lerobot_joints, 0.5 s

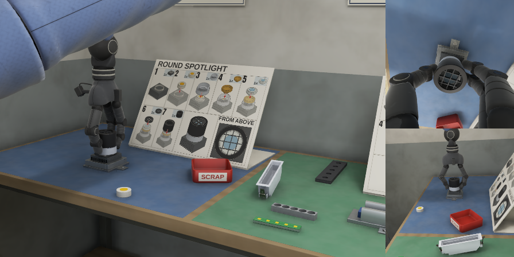R joints 118 32 -115 112 -72 18 167, 706 -129 63, 0 0 -100, 100 3 0, 51, tips 0 -38 177, 15 36 178, -15 36 178. Torso joints 504. Base. Camera -357 -812 402, 90 36 -23, 38 -93 1
{"j1.pos": 118.4, "j2.pos": 31.7, "j3.pos": -115.1, "j4.pos": 112.3, "j5.pos": -72.1, "j6.pos": 18.3, "j7.pos": 166.6, "grip.pos": 34, "thumb_x.pos": 0.0, "thumb_y.pos": -38.2, "thumb_z.pos": 176.6, "index_x.pos": 15.2, "index_y.pos": 35.8, "index_z.pos": 178.1, "middle_x.pos": -15.2, "middle_y.pos": 35.7, "middle_z.pos": 178.0, "t1.pos": 503.7, "forward.pos": 0.0, "left.pos": 0.0, "turn_left.pos": 0.0}

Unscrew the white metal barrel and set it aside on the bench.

{"j1.pos": 120.8, "j2.pos": 30.7, "j3.pos": -118.7, "j4.pos": 112.5, "j5.pos": -68.9, "j6.pos": 19.6, "j7.pos": 131.0, "grip.pos": 22, "thumb_x.pos": 0.0, "thumb_y.pos": -13.5, "thumb_z.pos": 169.4, "index_x.pos": 15.2, "index_y.pos": 16.1, "index_z.pos": 173.0, "middle_x.pos": -15.2, "middle_y.pos": 15.9, "middle_z.pos": 173.0, "t1.pos": 504.7, "forward.pos": -0.2, "left.pos": 0.0, "turn_left.pos": 0.0}
